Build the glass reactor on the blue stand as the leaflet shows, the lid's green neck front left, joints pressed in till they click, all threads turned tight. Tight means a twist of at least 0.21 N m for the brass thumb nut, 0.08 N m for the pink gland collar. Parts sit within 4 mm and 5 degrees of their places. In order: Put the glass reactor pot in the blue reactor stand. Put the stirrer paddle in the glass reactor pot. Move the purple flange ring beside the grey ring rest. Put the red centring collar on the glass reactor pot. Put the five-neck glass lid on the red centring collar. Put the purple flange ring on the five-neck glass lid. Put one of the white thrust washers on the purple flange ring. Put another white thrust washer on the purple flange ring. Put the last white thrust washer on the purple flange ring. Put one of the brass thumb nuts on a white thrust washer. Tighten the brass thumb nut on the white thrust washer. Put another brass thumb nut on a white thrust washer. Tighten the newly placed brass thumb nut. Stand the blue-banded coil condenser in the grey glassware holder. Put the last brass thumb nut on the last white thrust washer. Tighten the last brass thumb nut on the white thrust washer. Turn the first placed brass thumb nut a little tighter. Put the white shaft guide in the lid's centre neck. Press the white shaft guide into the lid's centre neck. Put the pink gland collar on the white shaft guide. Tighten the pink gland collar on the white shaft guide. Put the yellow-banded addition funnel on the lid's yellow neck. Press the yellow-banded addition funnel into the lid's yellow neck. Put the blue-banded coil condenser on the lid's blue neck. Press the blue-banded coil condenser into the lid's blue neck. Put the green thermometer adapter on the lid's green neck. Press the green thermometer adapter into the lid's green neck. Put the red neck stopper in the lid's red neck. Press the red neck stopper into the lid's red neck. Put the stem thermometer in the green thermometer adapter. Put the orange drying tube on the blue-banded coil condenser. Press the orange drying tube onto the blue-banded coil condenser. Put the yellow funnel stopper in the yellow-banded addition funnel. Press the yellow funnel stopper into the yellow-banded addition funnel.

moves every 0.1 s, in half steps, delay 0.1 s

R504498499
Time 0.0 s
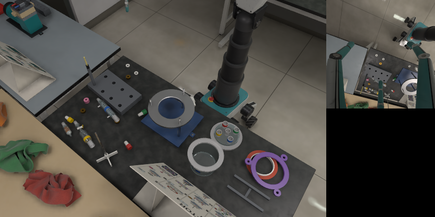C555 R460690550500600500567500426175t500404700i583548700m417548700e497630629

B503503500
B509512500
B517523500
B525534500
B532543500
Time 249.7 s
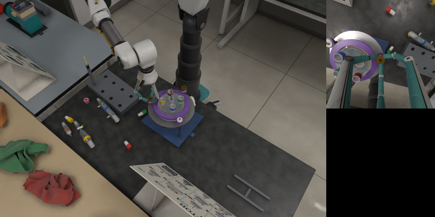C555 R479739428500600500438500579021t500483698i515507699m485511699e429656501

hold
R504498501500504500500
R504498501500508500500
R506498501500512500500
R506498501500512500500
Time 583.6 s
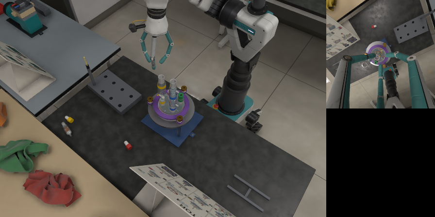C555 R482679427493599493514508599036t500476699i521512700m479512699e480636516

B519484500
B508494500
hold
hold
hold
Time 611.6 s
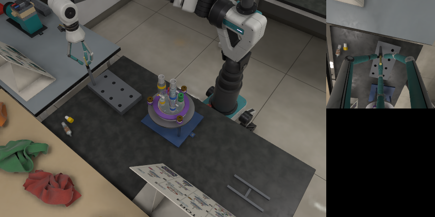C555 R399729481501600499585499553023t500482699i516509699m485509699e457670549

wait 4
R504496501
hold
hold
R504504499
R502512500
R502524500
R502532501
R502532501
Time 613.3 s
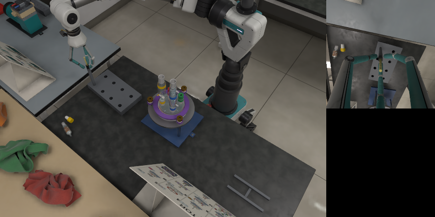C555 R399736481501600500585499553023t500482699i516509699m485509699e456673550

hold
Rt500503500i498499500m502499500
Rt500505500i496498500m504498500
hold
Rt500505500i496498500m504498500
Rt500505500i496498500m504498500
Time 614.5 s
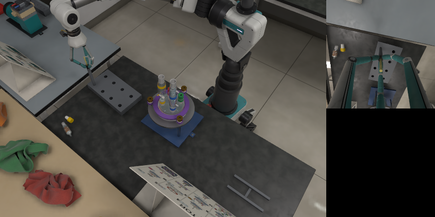C555 R399736481501600499585499553009t500490699i510506699m491506699e456673550

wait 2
R504486499
R504474499
R504456499
R504444501
R504434501
R504430501
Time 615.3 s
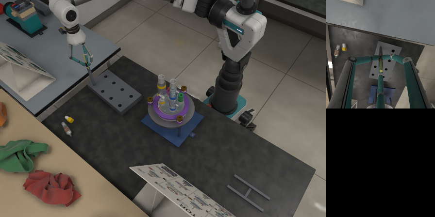C555 R399730481501600499585500553009t500490699i510506699m491506699e456670549

R504428499
R504426499
R504428499
R504426501
R504428501500500502500
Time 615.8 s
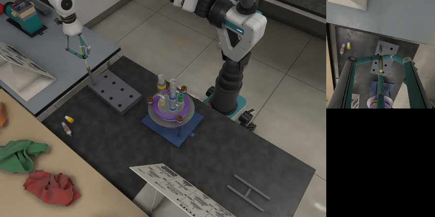C555 R399717481501600499585500553009t500490699i510506699m491506699e457665546

R504426499
R504424499
R504420499
R510422498
R519426493500498500500
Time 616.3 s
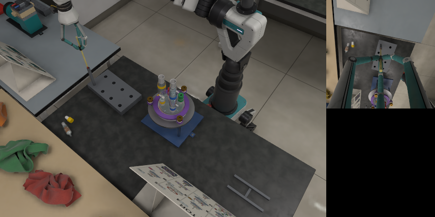C555 R399702481501600499585500553009t500490698i510506699m491506699e459658541

R545426481500490500500e514464482
R574428467500484502500e515462494
R605424451502476501500e526448504
R629424439502470501500e530440503
R644428432500468500500e533432498
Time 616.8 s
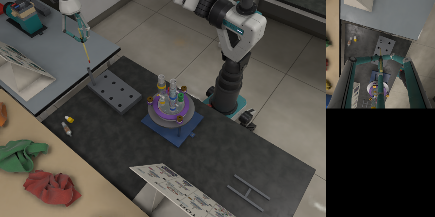C555 R410688476500600500579500561009t500490698i510506699m491506699e463649540

R654438429500466498500e530444495
R657450428500464498500e524456488
R659462426500464498500e527456485
R661474425500462498500e526460479
R663486425501462498500e522468472
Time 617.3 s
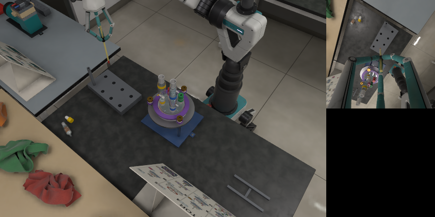C555 R439678461499600500563501578009t500490698i510506699m491506699e470638539

R665492424501462498500e518474463
R665498424500464500500e516478455
R664502422500462500500e518480448
R665510424500462498500e518482440
R662518423500462498500e521484433
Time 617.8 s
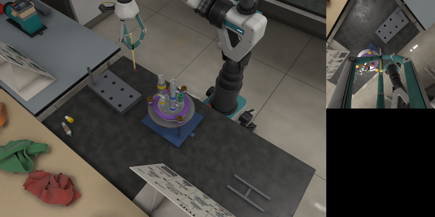C555 R471677446499600500541500591009t500490698i510506699m491506699e474632529

R661524425500464498500e522488429
R654528429500466498500e523490426
R642530434500468498500
R626528442500472498500t500514495i480489491m520488491
R607526451500476498500
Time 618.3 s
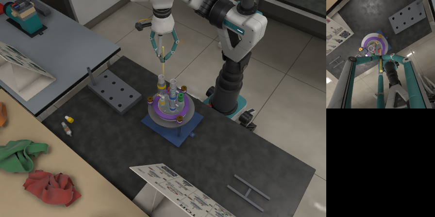C555 R501682432499600500518500598009t500490698i510506699m491506699e480629514

R582522463500482500500
R556520476500486500500
R532522488
R517524494
R508520498
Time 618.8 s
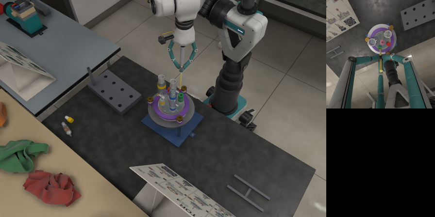C555 R514687426499600501507499600009t500490699i509506699m491506699e482629507

hold
hold
hold
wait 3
R502502500500500498500
R502506500501500496500
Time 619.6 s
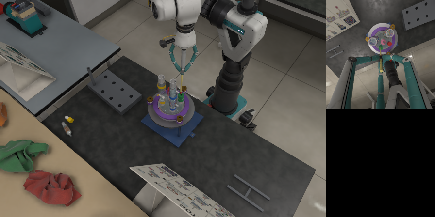C555 R514689426499600500507500600009t500490699i509506699m491506699e481630507

R500508500
hold
hold
R504498501
hold
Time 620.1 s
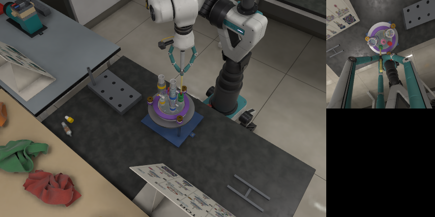C555 R514690426502600501507499600009t500490699i509506699m491506699e480631507

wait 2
R504504501502500501500
R504508501
R504514501
R504518499
R504526499e494508501
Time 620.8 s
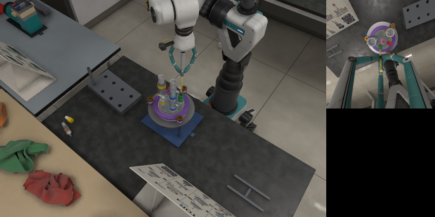C555 R514692426501600502507498600009t500490699i509506699m491506699e480632506

R504536501
R504544501
R504550501
R504554501
R504556499
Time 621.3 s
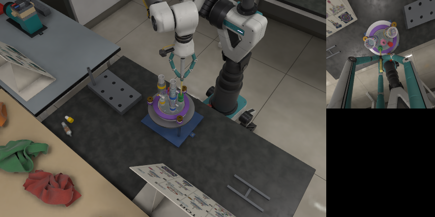C555 R514701426501600502507498600009t500490699i509506699m491506699e478634506

R502558500
R502558500
R502558501
R504558501e486522495
R504556499e488520495
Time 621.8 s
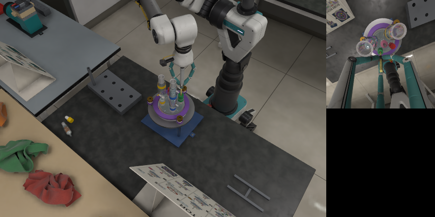C555 R514713426501600502507498600009t500490699i509506699m491506699e475639505

R504554499
R502548500
R502540501
R502528501
R504520501
